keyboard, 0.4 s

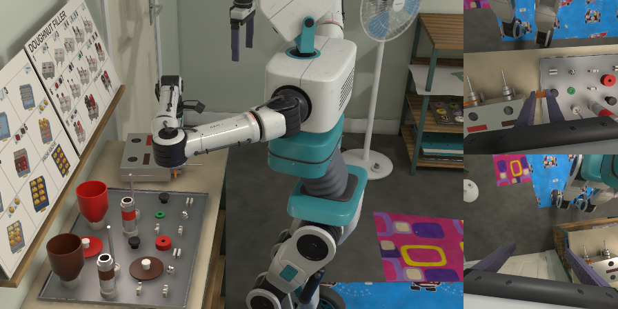R 44 831 2086, 0 100 0, -37 0 -93, 128. L -169 1007 1607, 1 100 -1, 1 -1 -100, 25. Base. Camera 1128, 0 52 85, 100 -1 0

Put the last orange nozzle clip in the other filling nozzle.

L> a7 f7 w95 q1 x25
